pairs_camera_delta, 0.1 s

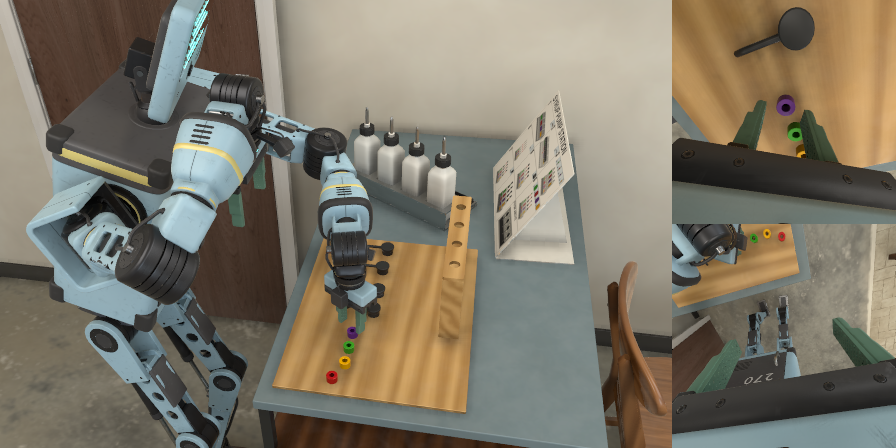R -157 -43 1306, 2 80 60, -23 59 -78, 110. L 34 215 1585, 4 80 60, 73 39 -56, 42. Base. Camera 1172, -4 -80 -60

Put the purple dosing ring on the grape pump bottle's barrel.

R: position x=-1 y=-4 z=-2 rotation rx=+0.0 ry=+0.3 rz=-0.4 | L: position x=+3 y=+12 z=+8 rotation rx=-0.3 ry=+0.2 rz=-0.4 | base forward=+0 left=+0 turn_left=+0.0
